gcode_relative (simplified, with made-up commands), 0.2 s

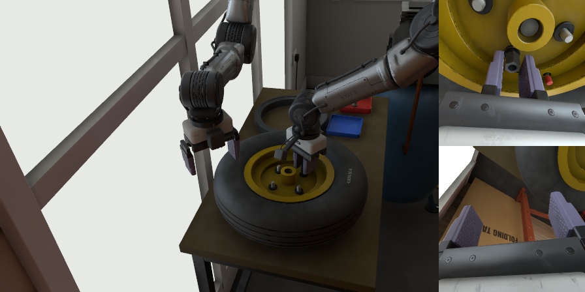R 522 -220 265, 0 0 -100, -70 71 0, 94. L 319 -49 116, 0 0 -100, -60 -80 0, 24. Camera 1198 94 837, -74 -32 -59, -33 94 -10

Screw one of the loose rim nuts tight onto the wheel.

T2 G91 G1 X0.3 Y-1.4 Z0.1 A0.0 B0.1 C25.7 S23.7
